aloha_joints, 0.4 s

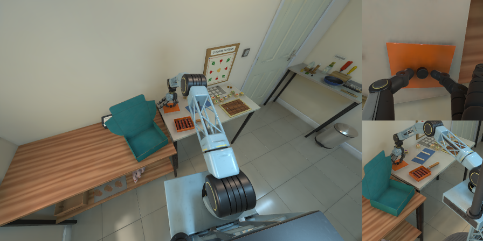R joints 1 70 10 56 -4 50 -87, 959 84 38, 7 10 -99, -3 99 10, 40, tips 0 -33 176, 30 123 158, 0 30 178, -30 124 157. Torso joints 611. Camera 16 186 918, 62 -14 -77, -22 -98 0
[0.013, 1.215, 0.166, 0.985, -0.073, 0.875, -1.513, 0.26, 0.000, -0.033, 0.176, 0.030, 0.123, 0.158, 0.000, 0.030, 0.178, -0.030, 0.124, 0.157, 0.611]

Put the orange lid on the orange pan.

[0.013, 1.215, 0.166, 0.988, -0.073, 0.872, -1.512, 0.18, 0.000, -0.026, 0.176, 0.030, 0.125, 0.157, 0.000, 0.023, 0.178, -0.030, 0.124, 0.157, 0.611]
